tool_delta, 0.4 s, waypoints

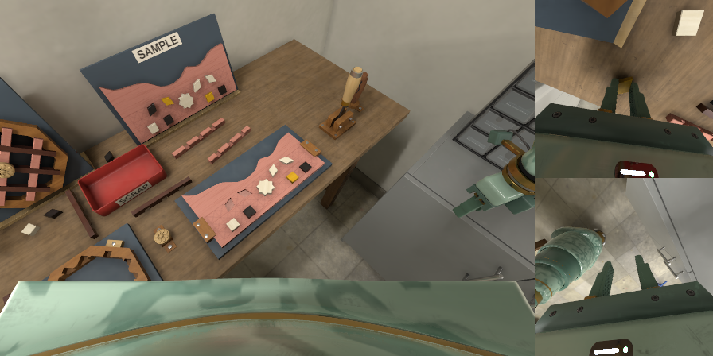R 431 473 197, 0 100 -1, 95 1 30, 38. L -684 566 127, 0 100 0, 85 0 -53, 20. Base. Head 0 60. Camera 586, 0 87 50, 100 0 0

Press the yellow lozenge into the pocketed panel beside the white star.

R500500500500500500501 L505525452500500504480 B500500500
